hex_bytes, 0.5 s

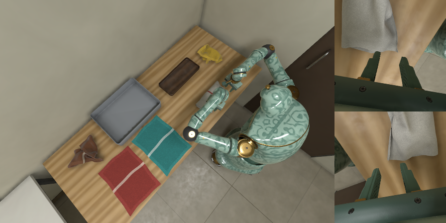R 429 1110 569, 0 100 1, -61 0 80, 39. L 292 1108 414, -1 100 -1, 82 0 -57, 39. Base. Camera 1180, -2 94 33, 100 2 0

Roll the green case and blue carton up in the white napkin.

88781C8BF80C80FB68AC389185F8B3809806494ACB800800800
